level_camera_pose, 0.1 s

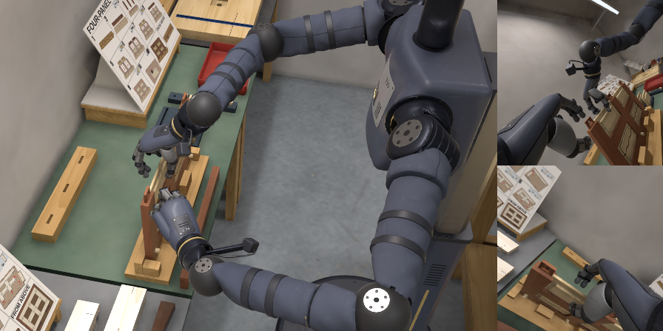R -152 1058 1022, 0 100 0, -98 0 17, 35, tips 15 22 125, 24 71 125, 6 71 126, -10 40 66, -21 39 60. L -104 1012 861, -33 70 64, 32 72 -62, 35, tips 15 -22 125, 24 -72 126, 6 -72 125, -9 -40 66, -21 -39 60. Camera 2125, 4 71 71, 100 -5 0
R462764505500600500402500517035t500500500i500500500m500500500r500500500l500500500 L474753465467570564532572438035t500500500i500500500m500500500r500500500l500500500

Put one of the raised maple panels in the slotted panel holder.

R462764505500600500402500517024t500506500i500495500m500495500 Li500501500m500501500
